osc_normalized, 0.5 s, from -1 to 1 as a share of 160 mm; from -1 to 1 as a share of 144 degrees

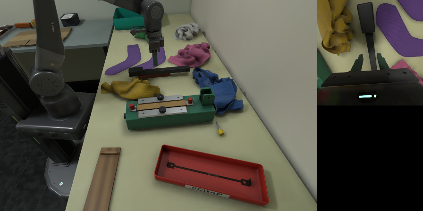R 490 206 97, 0 -1 -100, -14 99 -1, 42. Base. Camera 597 -527 529, -10 70 -71, 99 10 -4

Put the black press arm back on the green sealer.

[-0.008, 0.031, -0.161, 0.000, 0.001, 0.020, 0.23, 0.000, 0.000, 0.000]
